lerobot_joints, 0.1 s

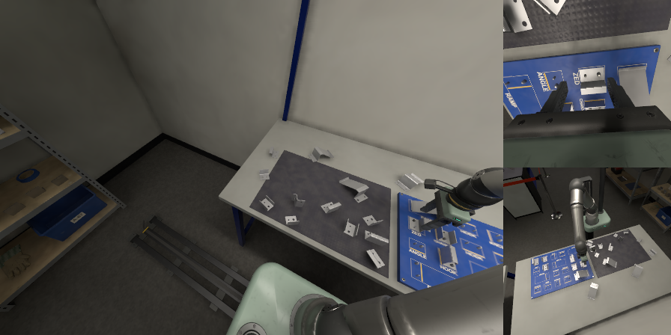R joints 45 33 23 99 -15 51 -104, 509 -246 86, 1 0 -100, 100 -3 1, 65. Torso joints 507. Base. Camera 0 186 660, 56 30 -77, 47 -88 0
{"j1.pos": 44.7, "j2.pos": 32.7, "j3.pos": 22.7, "j4.pos": 98.9, "j5.pos": -15.4, "j6.pos": 51.2, "j7.pos": -103.7, "grip.pos": 59, "t1.pos": 506.7, "forward.pos": 0.0, "left.pos": 0.0, "turn_left.pos": 0.0}

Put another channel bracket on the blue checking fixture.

{"j1.pos": 42.0, "j2.pos": 26.6, "j3.pos": 23.9, "j4.pos": 106.6, "j5.pos": -13.5, "j6.pos": 49.4, "j7.pos": -98.1, "grip.pos": 59, "t1.pos": 506.6, "forward.pos": 0.0, "left.pos": 0.0, "turn_left.pos": 0.0}
